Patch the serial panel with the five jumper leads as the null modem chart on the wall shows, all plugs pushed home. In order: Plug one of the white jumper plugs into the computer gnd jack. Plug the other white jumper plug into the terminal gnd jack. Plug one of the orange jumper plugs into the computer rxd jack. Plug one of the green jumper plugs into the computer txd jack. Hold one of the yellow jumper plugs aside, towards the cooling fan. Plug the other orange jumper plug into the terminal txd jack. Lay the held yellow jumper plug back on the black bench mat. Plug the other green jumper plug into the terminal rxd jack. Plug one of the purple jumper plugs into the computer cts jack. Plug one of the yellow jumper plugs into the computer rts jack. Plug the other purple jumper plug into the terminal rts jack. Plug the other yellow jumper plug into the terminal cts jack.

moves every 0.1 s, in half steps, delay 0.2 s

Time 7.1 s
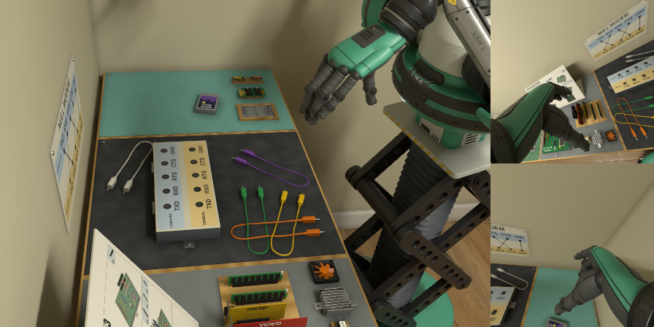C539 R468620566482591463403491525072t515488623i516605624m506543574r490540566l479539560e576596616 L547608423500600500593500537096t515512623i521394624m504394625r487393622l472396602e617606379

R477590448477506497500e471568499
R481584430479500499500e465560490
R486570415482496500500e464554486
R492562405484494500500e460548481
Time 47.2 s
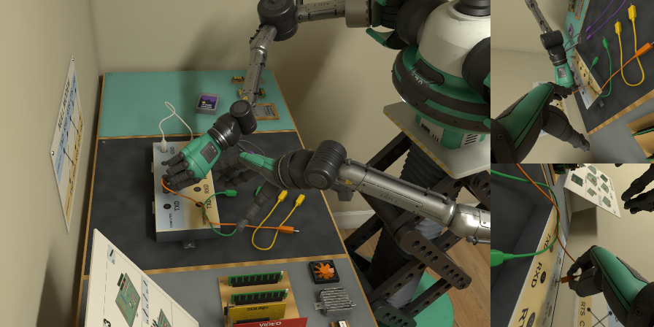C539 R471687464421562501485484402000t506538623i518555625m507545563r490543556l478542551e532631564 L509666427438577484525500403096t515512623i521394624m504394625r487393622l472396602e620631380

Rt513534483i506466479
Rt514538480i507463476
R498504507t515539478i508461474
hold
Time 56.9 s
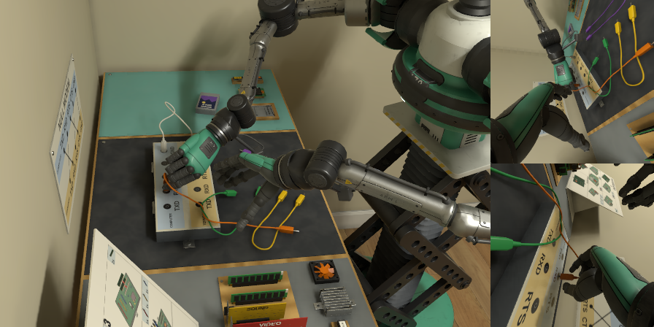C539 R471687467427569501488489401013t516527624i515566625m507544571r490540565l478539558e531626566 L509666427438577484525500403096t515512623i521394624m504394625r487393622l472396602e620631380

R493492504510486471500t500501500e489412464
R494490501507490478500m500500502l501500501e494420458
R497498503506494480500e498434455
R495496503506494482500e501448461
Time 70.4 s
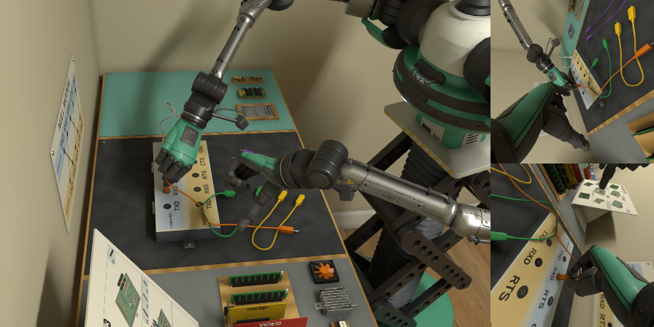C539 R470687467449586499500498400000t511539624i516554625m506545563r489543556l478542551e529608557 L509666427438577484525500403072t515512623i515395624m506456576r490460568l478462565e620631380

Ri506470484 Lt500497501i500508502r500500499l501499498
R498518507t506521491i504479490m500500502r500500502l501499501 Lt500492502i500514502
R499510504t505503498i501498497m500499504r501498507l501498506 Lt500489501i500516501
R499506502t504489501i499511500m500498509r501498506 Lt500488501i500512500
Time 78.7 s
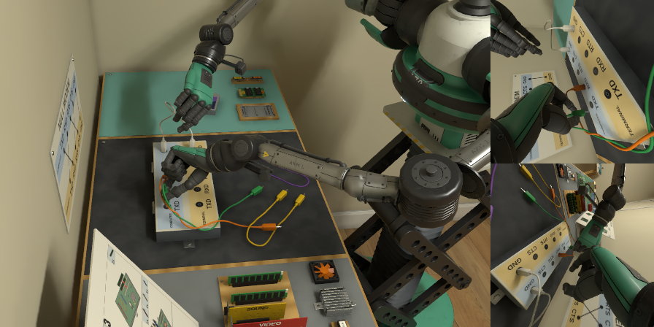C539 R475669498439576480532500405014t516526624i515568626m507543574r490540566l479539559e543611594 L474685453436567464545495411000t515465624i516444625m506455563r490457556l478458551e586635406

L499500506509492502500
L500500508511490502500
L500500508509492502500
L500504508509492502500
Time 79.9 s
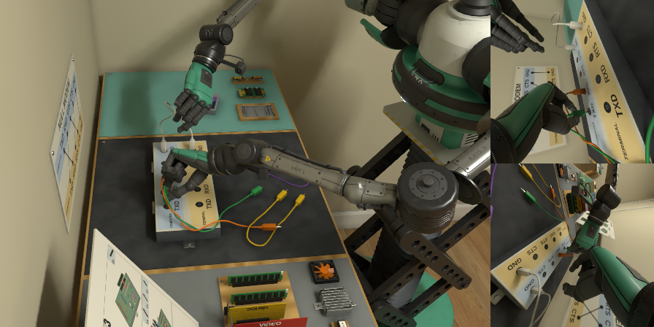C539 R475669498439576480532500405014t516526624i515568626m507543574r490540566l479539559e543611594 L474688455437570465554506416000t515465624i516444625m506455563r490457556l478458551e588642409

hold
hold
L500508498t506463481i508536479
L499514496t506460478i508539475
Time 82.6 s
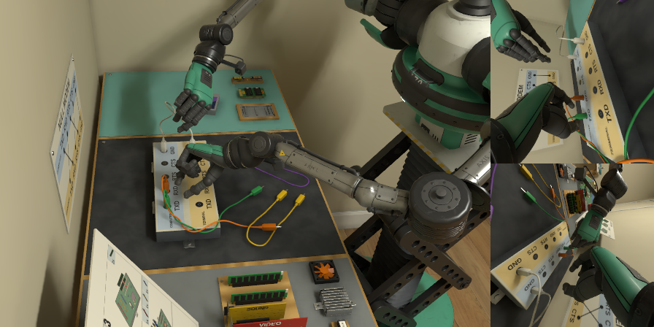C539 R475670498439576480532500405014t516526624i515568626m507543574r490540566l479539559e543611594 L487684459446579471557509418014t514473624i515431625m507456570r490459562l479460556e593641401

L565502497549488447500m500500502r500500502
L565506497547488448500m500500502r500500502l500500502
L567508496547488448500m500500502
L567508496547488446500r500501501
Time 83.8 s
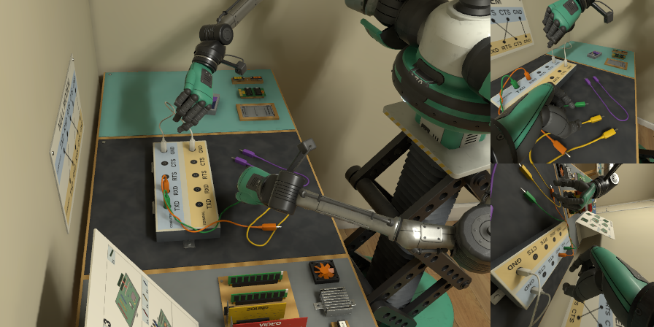C539 R475669498439576480532500405014t516526624i515568626m507543574r490540566l479539559e543611594 L531691465537575555583501444015t515474625i515432625m507457574r490460566l479461560e611651394

hold
hold
hold
L510508514500502500500
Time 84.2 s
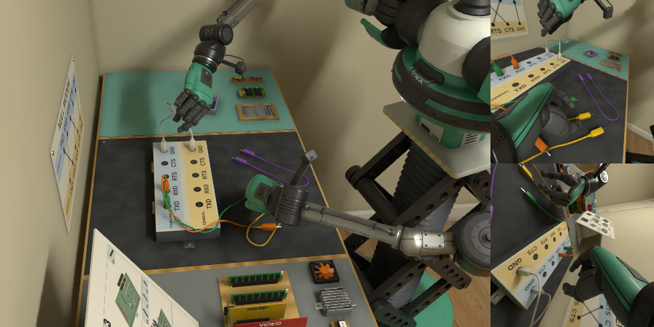C539 R475669498439576480532500405014t516526624i515568626m507543574r490540566l479539559e543611594 L534696468539572557583500444015t515474625i515432625m507457574r490460566l479461560e611652394

L515518529500504500500
L516526531
L511526520
L506522509
L502518501
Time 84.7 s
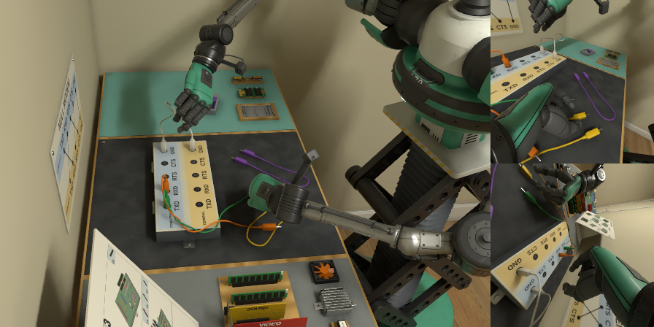C539 R475670498439576480532500405014t516526624i515568626m507543574r490540566l479539559e543611594 L536700473540572556582499443015t515474625i515432625m507457574r490460566l479461560e612655396

hold
hold
Lt499499500
Li500501500
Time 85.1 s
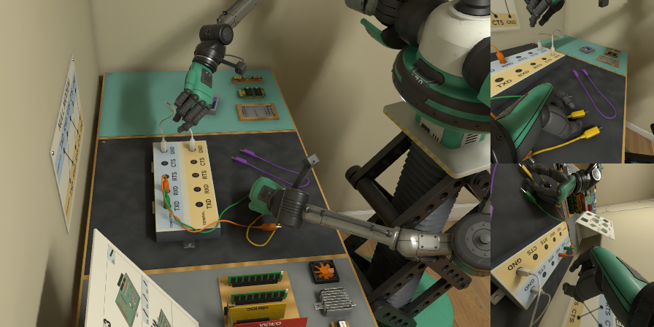C539 R475669498439576480532500405014t516526624i515568626m507543574r490540566l479539559e543611594 L536702473540572557582500443015t516474625i515432625m507457574r490460566l479461560e612656397

Lt499496499i500503500
Lt499494500i500505500
hold
Lt499496500i500506500
L502504500t499495500i500506500
Lt499494500i501506500
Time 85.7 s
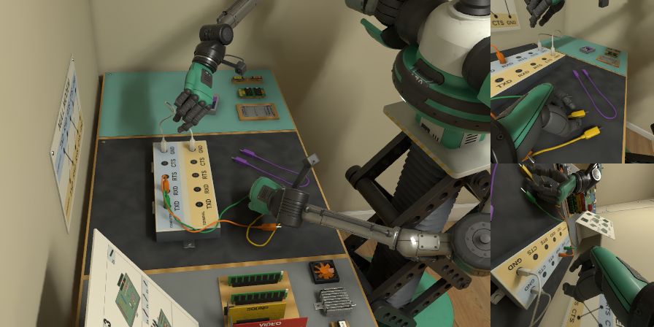C539 R475670498439576480532500405014t516526624i515568626m507543574r490540566l479539559e543611594 L536702474540572557582500443009t516470625i515436626m507457574r490460566l479461560e612656397

Li501507500
Lt499494499i501507499
Lt498497499i500503499
Lt499487495i501512495m500500499r500500498l500499499
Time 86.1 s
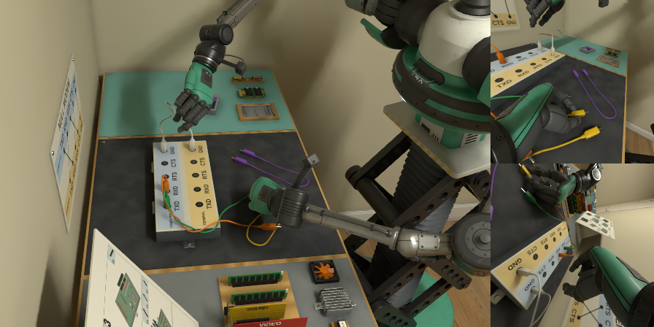C539 R475669498439576480532500405014t516526624i515568626m507543574r490540566l479539559e543611594 L536702473540572557582500443002t517466625i516441626m507457574r490460566l479461560e612656397

Lt500478491i503521491m500500497r500500497l500500497
Lt502472487i505526487l501500497
L502500500t502473488m500500497r500500497l501500497
L502486500t502474489m500500497r500500497l501499497
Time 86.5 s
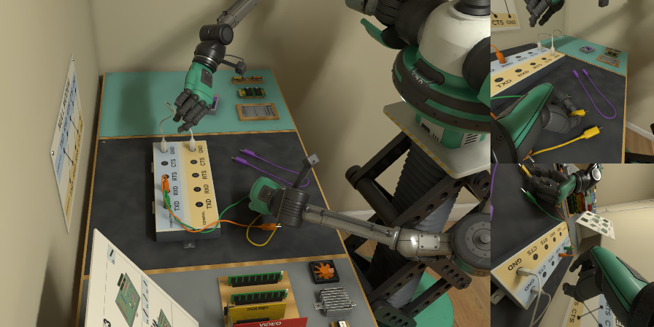C539 R475669498439576480532500405014t516526624i515568626m507543574r490540566l479539559e543611594 L536702474540572557582500443000t516464624i516442625m507456572r490460564l479461558e612656397

L501464498m500500497
L501434494t501481493i504519492m500500497r500500497l500500498e497472478
L503418487500498500500t500488496i502512496m500500497r500500497l500500498
L512410464500488500500m500500497l500500498
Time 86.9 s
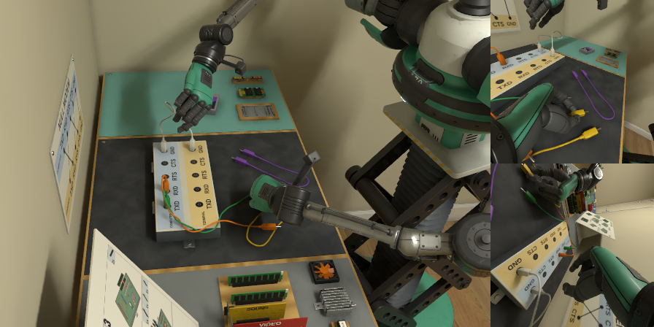C539 R475670498439576480532500405014t516526624i515568626m507543574r490540566l479539559e543611594 L537698473540572556582500443000t516463624i516443625m507456569r490460561l479460555e612653395

L524416437500476500500t502488496m500500497r500499497l500499498
L537442407500466500500t503486496i501514495m500500497
L545472388500462498500t503484494i502517493m500499498l500499499
L547488380501462498500t503481493i503519492m500499498r499499499l500499499e618442451
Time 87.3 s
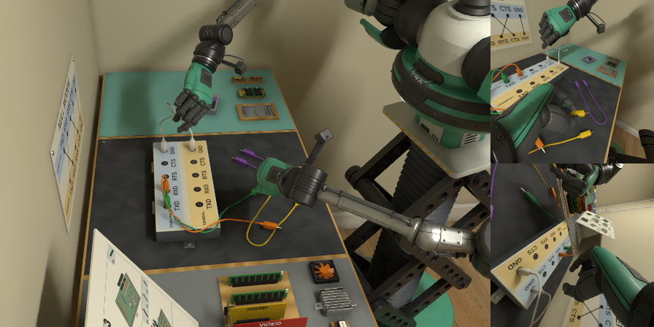C539 R475670498439577479532500405014t516526624i515568626m507543574r490540566l479539559e543611594 L540681464532573560588500453000t515464624i516442626m507456565r491460558l479460552e623645384

L544492383502462500500t503478492i504521491
L540492394500466500500t503476490i504524489r499498499
L537494407500472498500t503474489i505526488
L527494426500484500500
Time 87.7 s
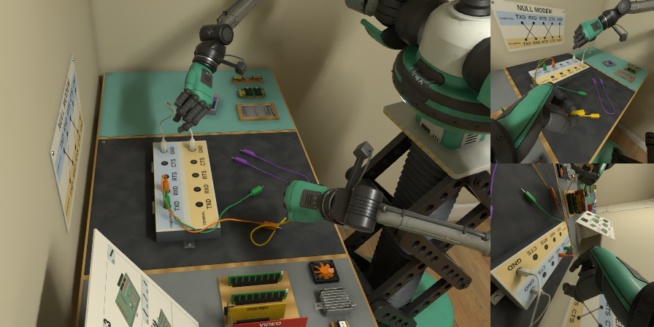C539 R475669498439576480532500405014t516526624i515568626m507543574r490540566l479539559e543611594 L548678441515573567598499479000t516464624i516442625m507455563r490459556l478459551e647632377

L520496446500492500500t503481493i502520492
L510500471t502488496i501512496r500499499
L504500489
L500500500t503488496i497513495
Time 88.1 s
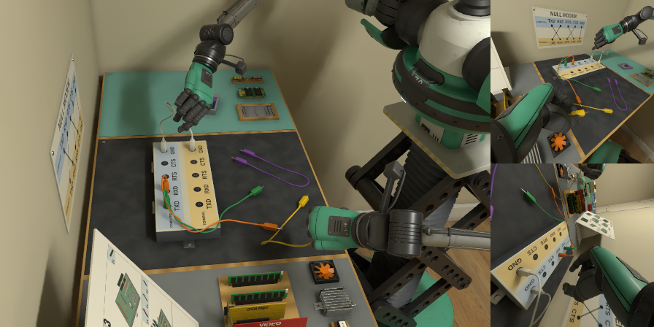C539 R475669498439576480532500405014t516526624i515568626m507543574r490540566l479539559e543611594 L554677427507573568599499490000t516463624i520443626m507455563r490458556l478458551e655625376

hold
hold
hold
hold
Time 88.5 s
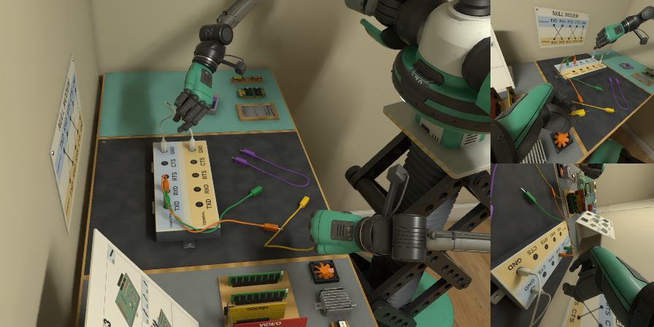C539 R475670498439576480532500405014t516526624i515568626m507543574r490540566l479539559e543611594 L554677427508573568599499490000t517464624i516442626m507455563r490457555l478458551e655625376

R513506485499500496500t500501500i500497499
R529512464500502490500t500506499i501492498m500500499r500500499l500501499
R542518445504506474500t500501500i500497500m499500500r500501500l500501500e475482463
R548518433506512457500t500506499i501494499m500500499r500500499l500500499e464480443
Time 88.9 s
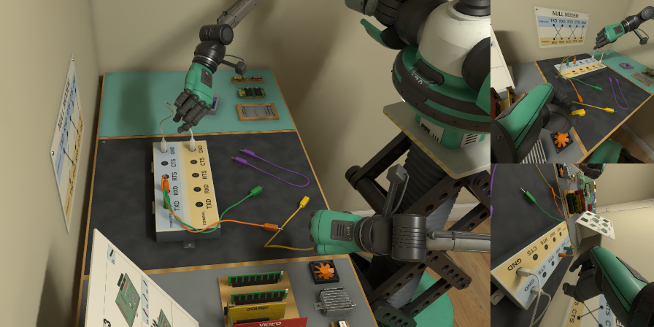C539 R476670496440578479532499405013t516526624i515566625m507543574r490540566l479539559e542611592 L554677427508573568599499490000t518464624i516442626m507455563r490457555l478458551e655625376

R550520426507516443500t499498501i499504501m500500501r500500501l500500501e458486426
R550524424507516437500e461496421
R550524424509516434500
R550524426509516434500t500499500
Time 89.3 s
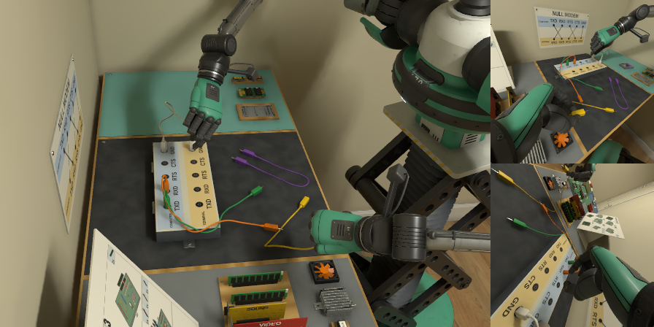C539 R487675483466593487522495403008t515529624i516563625m507543574r490540566l478539559e534608579 L554677427508573568599499490000t518464624i516442626m507455563r490457555l478458551e655625376

R550526426509518434500
R548526427507518435500
R550528426507518435500e486542409 Lt500488496i502513495
R551532430507516435500e496554413
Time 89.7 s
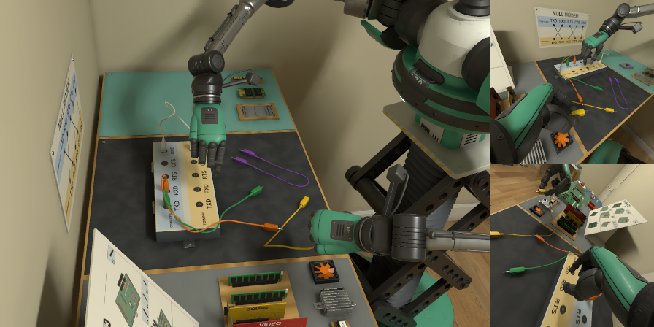C539 R499681468512599495508494400012t515528625i515566625m507543574r490540566l478539560e529613560 L554677427508573568599499490000t518464624i516442626m507455563r490457555l478458551e655625376

R556540435506516441500e505574427
R561550444505514452500e513580443
R555552462503508470500
R543544482
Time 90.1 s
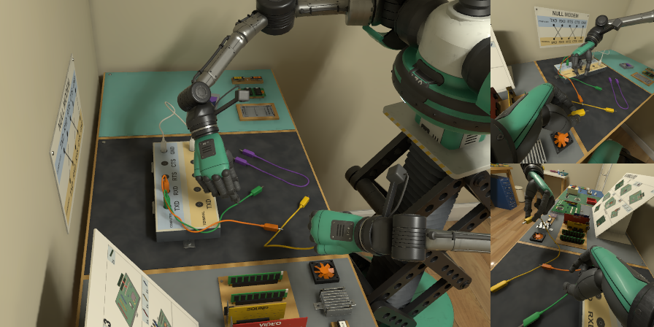C539 R512688454553585496495499400012t515528625i515566625m507543574r490540566l478539560e530627545 L554677427508573568599499490000t517464624i516442626m507455563r490457555l478458551e655625376

R525526494
hold
R500500500
hold
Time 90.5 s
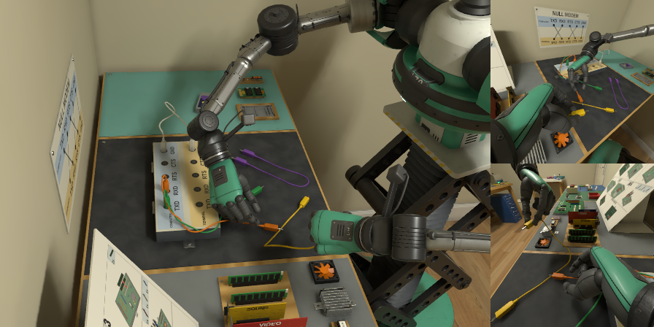C539 R520695450560580496493500400012t515528625i515566625m507543574r490540566l478539560e531631543 L554677427508573568599499490000t517464624i516442626m507455563r490457555l478458551e655625376

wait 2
R507500496500494500500
R514502490500488500500
R523508484500482498500
R525514486500480500500
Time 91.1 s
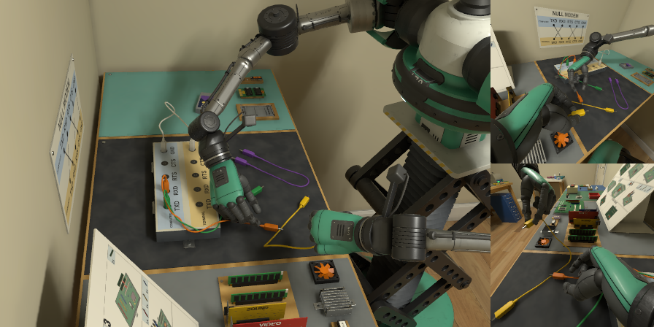C539 R521695450560580497495500400012t515528625i515566625m507543574r490540566l478539560e532632541 L554677427508573568599499490000t517464624i516442626m507455563r490457555l478458551e655625376

R524520490500486500500
R518522496
R510522500
R504516501
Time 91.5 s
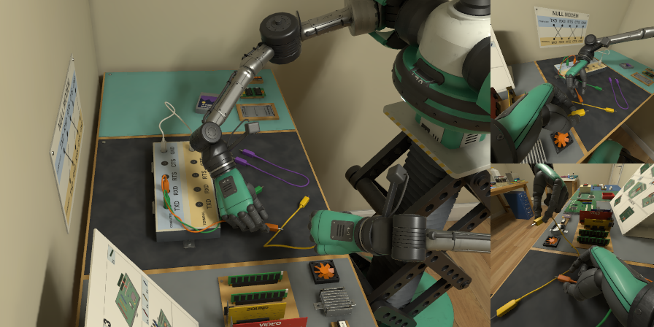C539 R525698447560580504506500400012t515528625i515566625m507543574r490540566l478539560e533634536 L554677427508573568599499490000t517464624i516442626m507455563r490457555l478458551e655625376

R500510502
R500504500
hold
hold
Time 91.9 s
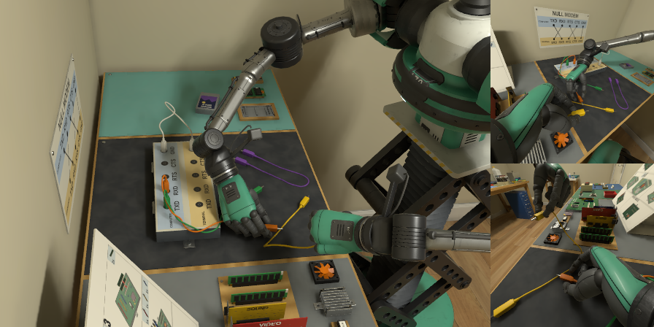C539 R526701447560580504506500400012t516528624i515566625m507543574r490540566l478539560e534636536 L554677427508573568599499490000t517464624i516442626m507455563r490457555l478458551e655625376

Rt499503500i500497500
Rt499506500i500495500 Lt499488496
hold
Rt499506500i500494500
Rt499506500i501494500
Rt499506500i501494500
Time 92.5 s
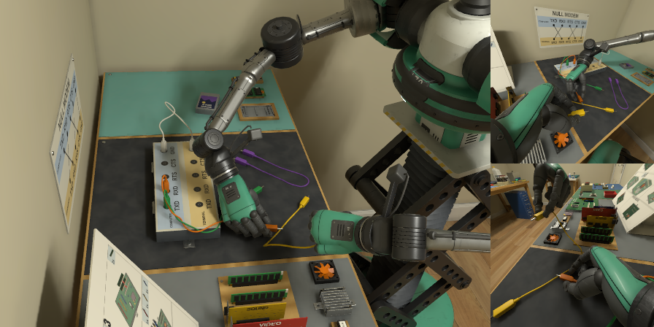C539 R526701447560580504506500400006t516531625i515562626m507543574r490540566l478539560e534636536 L554677427508573568599499490000t516464624i516442626m507455563r490457555l478458551e655625376

Rt499506500i501493500
Rt499507498i501493498
Rt500518493i503482493m500500497r500500497l501500498
Rt501529488i505472487
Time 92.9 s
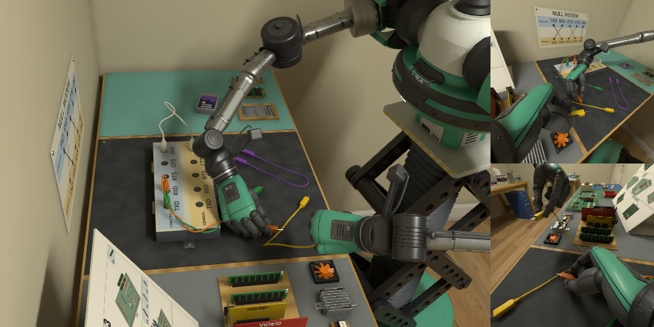C539 R526701447560580504506500400001t517535626i516558627m507543574r490540566l478539560e534636536 L554677427508573568599499490000t516464624i516442626m507455563r490457555l478458551e655625376

R500500502t501531487i505471487m500500497r500500497l501500497
R499484502m500500497r500500497l501500497
R495464503501500504500m500500497r500500497e487472515
R483448506501502520500t502522492i504477491m500500497r500500497l500500498e479448532
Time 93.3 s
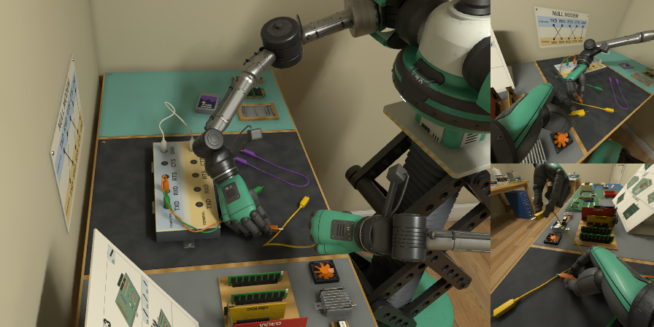C539 R526701447560580504506500400000t516536625i516557626m507543571r490540563l479539557e534635536 L554677427508573568599499490000t516464624i516442626m507455563r490457555l478458551e655625376

R472446511503504538500t502515495i503484494m500500497r500500497l500500498e477428542
R464454515505504554500m500500497l500500498
R464468515505504563500t502518494i503481493m500500497r500501497l500501498
R464478515505504565500t502521493i502478492m500500497l500501498
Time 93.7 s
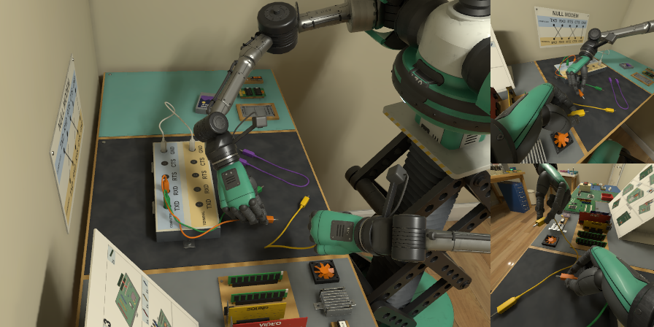C539 R521691449545589504504503400000t514536625i516557627m507544567r490540560l479540554e529622544 L554677427508573568599499490000t516464624i516442626m507455563r490457555l478458551e655625376

R464480513505504565500t503524491i503476490l500501498e500402510
R464482513506504567500t503526490i503473488m500501498r500501499e508392492
R464484513508504566500t508526489i498472486l500501499e517386469 Lt501488496
R466486514506504560500t512527488i502470485m500501499r499501499e523406466
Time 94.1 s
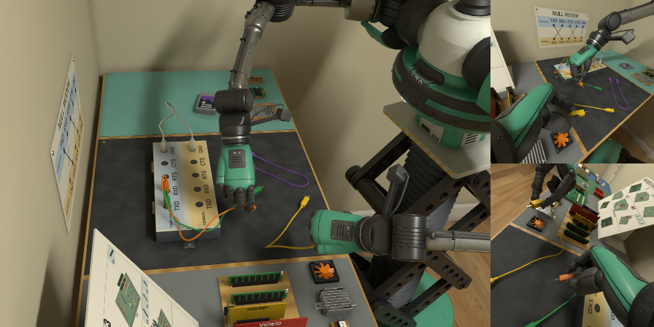C539 R512687451500600507498507400000t510539624i522556627m507544564r490541557l478541552e529603547 L554677427508573568599499490000t516464624i516442626m507455563r490457555l478458551e655625376

R470488513505504556500t514528488i504471486r499501499e514452480
R470490511506504558500e496512507
R463486509505504563500e486550520 Le500498500
R457488510503506565500e486556512
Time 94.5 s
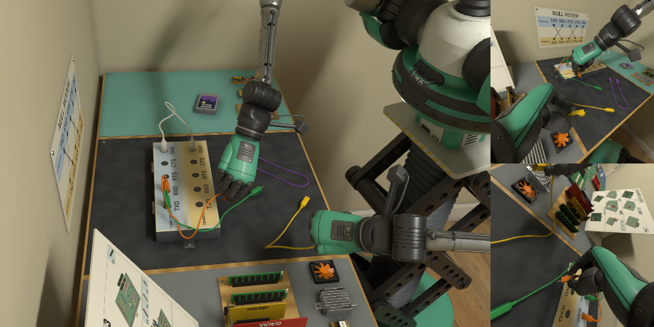C539 R504684454460591511492509401000t510537625i517556627m507545563r490542556l478542551e532592543 L554677427508573568599499489000t516464624i516442626m507455563r490457555l478458551e655625376

R451486512503506565500e492544494
R459502510504502550500e493550496
R469522507503500530500e494550499
R481526507501500512500
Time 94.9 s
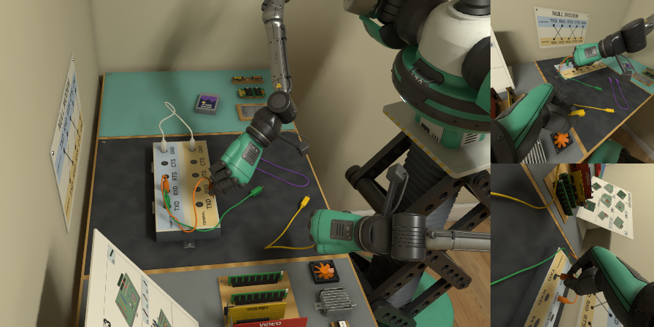C539 R494681457426565516484506401000t516536625i516556627m507545563r490542556l478542551e529603544 L554677427508573568599499490000t516464624i516442626m507455563r490457555l478458551e655625376

Rt502523491i504479491r500501499
R498502500500500502500t500517495i502486495m500500499
hold
Ri503485495
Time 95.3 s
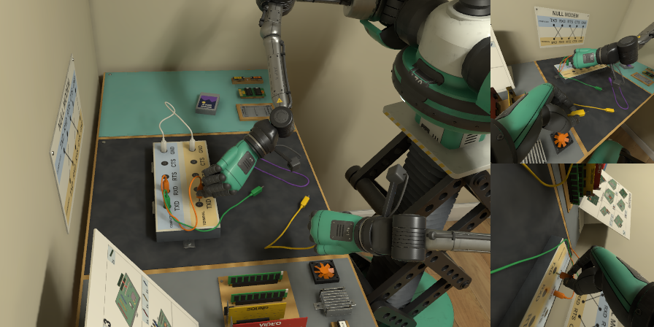C539 R490684458420558516484506401000t518536625i516557627m507545563r490542556l478542551e529607544 L554677427508573568599499490000t516464624i516442626m507455563r490457555l478458551e655625376

Rt500517494
hold
hold
Rt501516495i502483494
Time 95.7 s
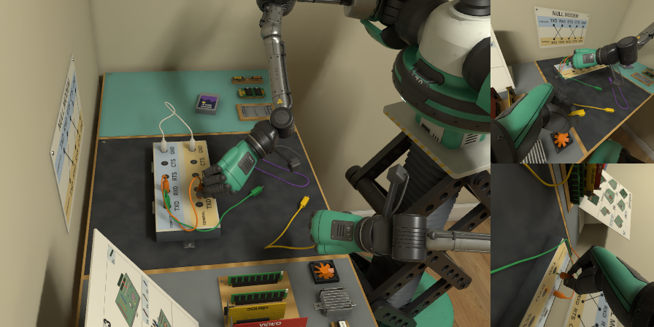C539 R490685458420558516484506401000t517536626i517558627m507545562r490543556l478542551e529607544 L554677427508573568599499490000t516464624i516442626m507455563r490457555l478458551e655625376

hold
hold
R500498498492506500500
R499498496485512497500
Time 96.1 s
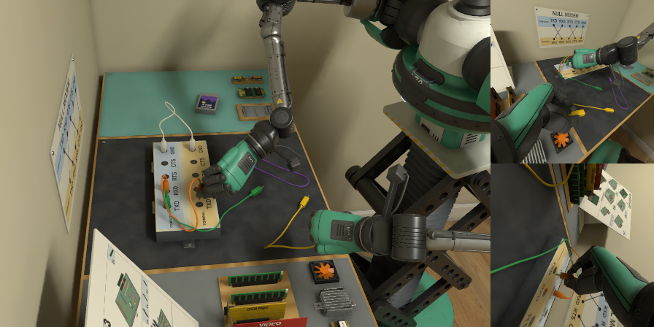C539 R490685458420558516484506401000t516536625i517558627m507545562r490543556l478542551e529607544 L554677427508573568599499490000t516464624i516442626m507455563r490457555l478458551e655625376

R499498496481514496500
R497498497483512498500
R500502498489508498500
R500504498 Lt502488496
